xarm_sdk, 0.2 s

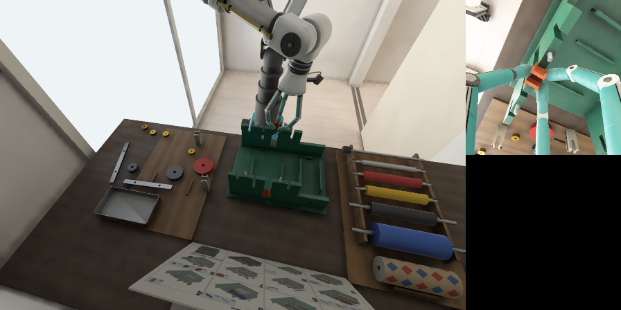R 564 67 141, 6 -14 -99, 100 0 6, 16, tips 0 -22 203, 10 4 199, -10 4 199. Base. Camera 1109 58 644, -61 -17 -77, -22 97 -4
arm.set_servo_cartesian([563.9, 66.6, 141.5, 176.5, 8.2, 89.4])
arm.set_gripper_position(79)
arm.move_thumb(0.0, -22.2, 202.9)
arm.move_index(9.6, 4.1, 198.9)
arm.move_middle(-9.9, 4.4, 199.3)
base.move(0.0, 0.0, 0.0)

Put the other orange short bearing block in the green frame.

arm.set_servo_cartesian([565.2, 66.7, 138.8, 178.8, 6.5, 89.7])
arm.set_gripper_position(6)
arm.move_thumb(0.0, -7.7, 199.2)
arm.move_index(8.4, -5.9, 196.7)
arm.move_middle(-8.0, -6.2, 196.8)
base.move(0.1, 0.0, 0.0)
